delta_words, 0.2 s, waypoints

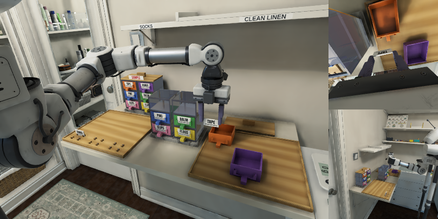R 138 323 593, 0 100 0, 89 0 -45, 53. Base. Camera 456, -3 42 91, 100 8 0

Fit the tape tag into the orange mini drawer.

R right 36 down 36 away 10 tipaway 0 close 5 B500500500
